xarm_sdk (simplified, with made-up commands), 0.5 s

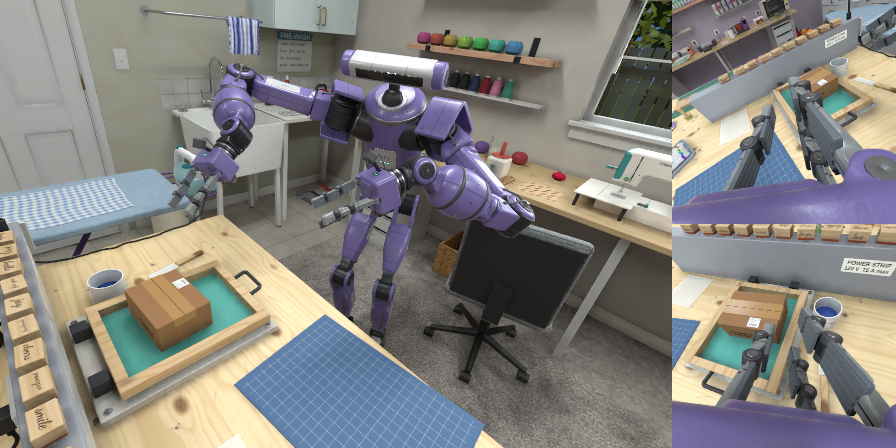R 735 -330 198, 82 -2 -57, -22 -94 -28, 25. L 700 37 268, 73 -61 -31, -66 -74 -11, 24. Camera 1321 286 627, -82 -30 -50, -39 92 9
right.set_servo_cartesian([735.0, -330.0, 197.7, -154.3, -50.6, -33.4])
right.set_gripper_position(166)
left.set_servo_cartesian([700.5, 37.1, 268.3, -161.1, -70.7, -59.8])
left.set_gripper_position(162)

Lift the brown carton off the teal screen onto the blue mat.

right.set_servo_cartesian([779.4, -339.5, 168.5, -151.0, -49.1, -39.8])
right.set_gripper_position(0)
left.set_servo_cartesian([785.4, -32.4, 209.0, -175.9, -68.3, -39.9])
left.set_gripper_position(0)
